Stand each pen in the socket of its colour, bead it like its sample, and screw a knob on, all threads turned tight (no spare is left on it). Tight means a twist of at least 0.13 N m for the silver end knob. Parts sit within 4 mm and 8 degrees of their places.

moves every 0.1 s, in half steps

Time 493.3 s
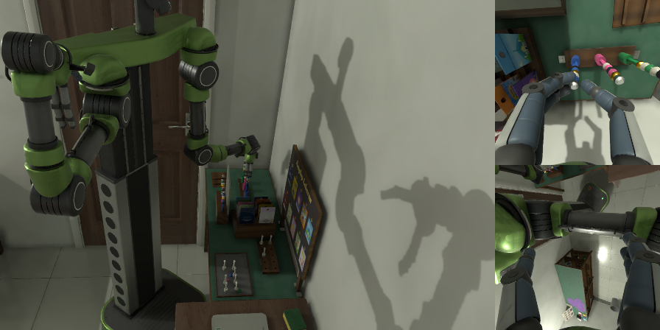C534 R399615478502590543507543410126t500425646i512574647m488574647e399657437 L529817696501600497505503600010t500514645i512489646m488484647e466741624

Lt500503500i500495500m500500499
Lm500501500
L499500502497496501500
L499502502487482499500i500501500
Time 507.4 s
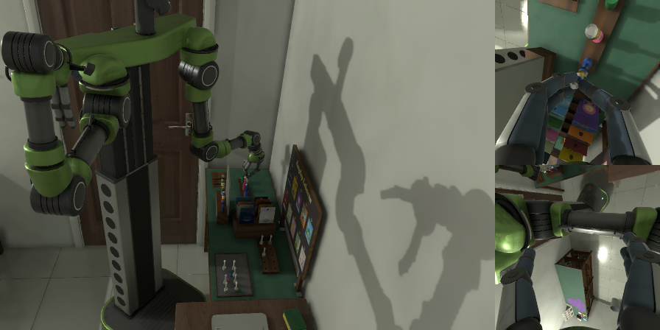C534 R399615478502590543507543410126t500425646i512574647m488574647e399657437 L530818694476597495594525523001t500509645i512492646m488490647e471740630

L501500494500644500500i500505498m500506497
L499500493498652499500t500492497
L497500492498654499500t500492496i500506497m500507497
L496500494498654499500
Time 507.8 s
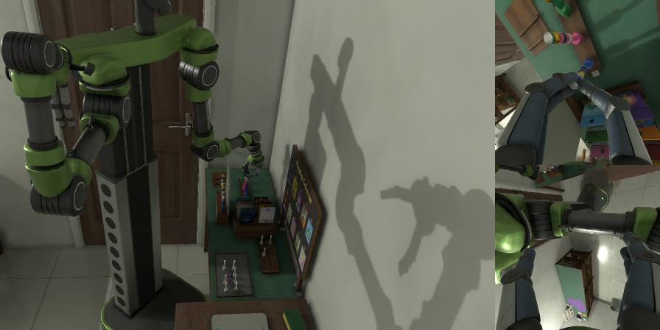C534 R399615478502590543507543410126t500425646i512574647m488574647e399657437 L530818693479597514581525447000t500508645i512492646m488490647e472740631

L493500495498654499500
L493498497498654499500i500505498
L490498498498654499500
L492498499497654501500
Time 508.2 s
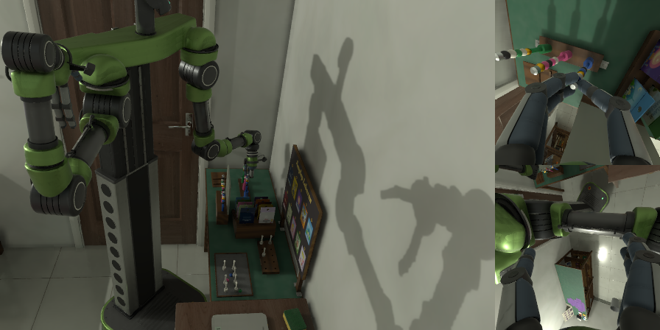C534 R399615478502590543507543410126t500425646i512574647m488574647e399657437 L529818693496597525515525404000t500508645i512493646m488490647e473740633

L491498501497654501500
L492498503497654501500
L491500505497652501500
L491500507499652502500
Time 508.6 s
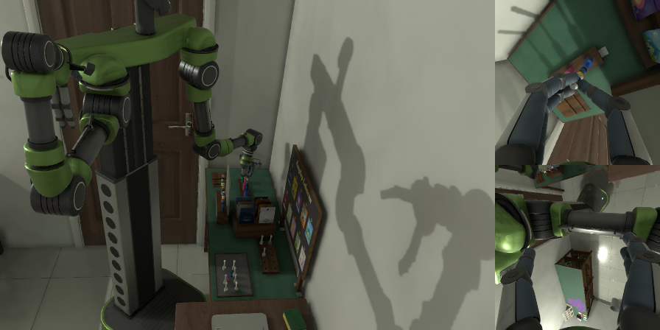C534 R399615478502590543507543410126t500425646i512574647m488574647e399657437 L528818693516597519439525425000t500508645i512493646m488490647e474740634

L492500508499652502500
L494500508499654502500
L496500509499654502500
L498500510499654502500
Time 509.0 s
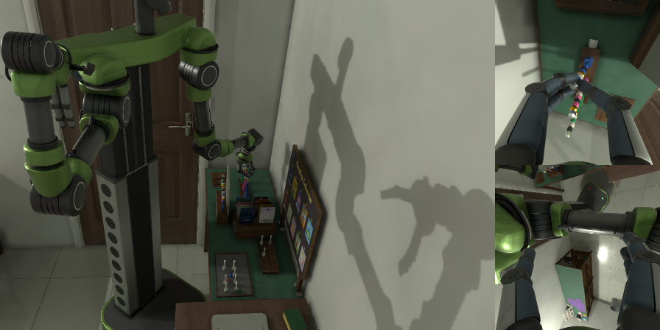C534 R399615478502590543507543410126t500425646i512574647m488574647e399657437 L528818694525597501403525494000t500508644i512493646m488490647e474740633

L498500510501654503500
L501500509502654501500
L503500508502654501500
L505498509502654501500
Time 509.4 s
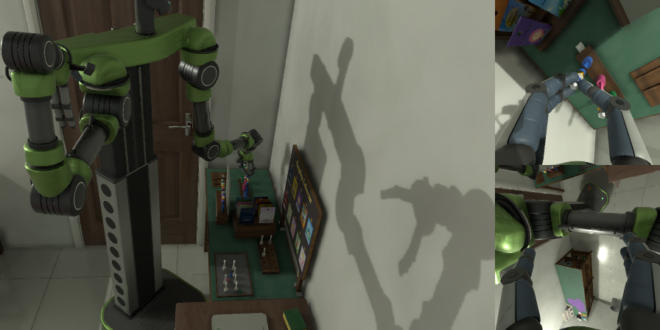C534 R399615478502590543507543410126t500425646i512574647m488574647e399657437 L528818695518597483431525567000t500508644i512493646m488490647e473740632

L506498507502654501500
L506500507502654501500
L507500505502654501500
L507500505502640501500
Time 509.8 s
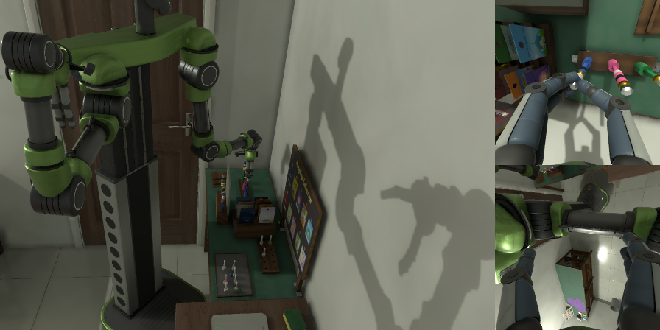C534 R399615478502590543507543410126t500425646i512574647m488574647e399657437 L529818695499597475504525597000t500508644i512493646m488490647e472740631

L506500502502612501500
L503500503503576499500
L501500503501542498500
hold
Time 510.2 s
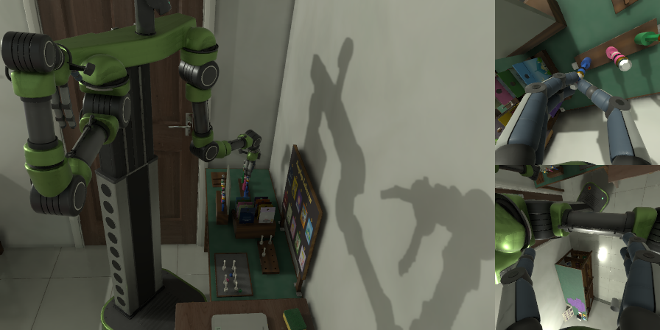C534 R399615478502590543507543410126t500425646i512574647m488574647e399657437 L530818695489597479543524587000t500508644i512493646m488490647e472740630

hold
L499500502500502500500
hold
hold
L497500503500482500500t500494498i500503499m500506498
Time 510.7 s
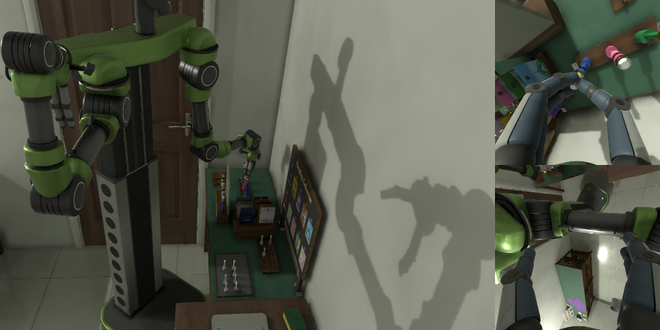C534 R399615478502590543507543410126t500425646i512574647m488574647e399657437 L530818695489597479544524587000t500508644i512493646m488490647e471740630

L495500502500458500500t500500499i500498500m500501499
L492500503498420499500t500507501i500493501m500496500
L490502502498386499500t500509501i500491501m500494500
L490502502500364500500t500508501i500491501m500494500
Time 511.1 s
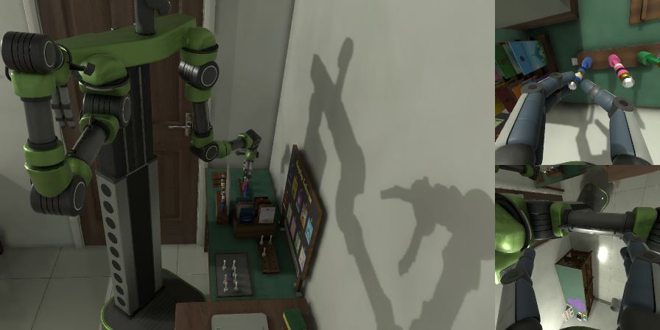C534 R399615478502590543507543410126t500425646i512574647m488574647e399657437 L529818695497597475513525596009t500514645i512489646m488486647e472740630

L488500502500352500500i500492501
L491500501501348503500i500497500
L490500498501346503500i500500499m500501500
L493500497501346503500i500501500m500501500
